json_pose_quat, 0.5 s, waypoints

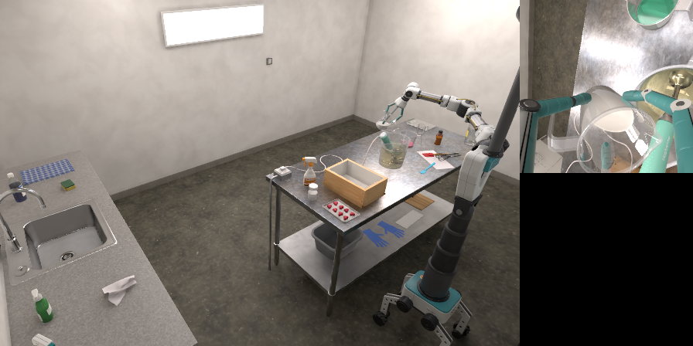R 792 -426 1223, 43 8 -90, -86 34 -38, 76, tips 0 -32 200, 31 16 200, -58 33 200. Base. Camera -440 1826 2236, 66 -54 -53, -64 -77 0
{"arm": {"position": [0.792, -0.426, 1.223], "rotation": [0.203, -0.568, 0.792, -0.096], "gripper": 0.076, "thumb": [0.000, -0.032, 0.200], "index": [0.031, 0.016, 0.200], "middle": [-0.058, 0.033, 0.200]}, "base": [0.000, 0.000, 0.000]}

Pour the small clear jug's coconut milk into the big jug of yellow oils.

{"arm": {"position": [0.791, -0.426, 1.224], "rotation": [0.203, -0.566, 0.794, -0.092], "gripper": 0.062, "thumb": [0.000, -0.018, 0.197], "index": [0.014, 0.006, 0.195], "middle": [-0.038, 0.021, 0.200]}}
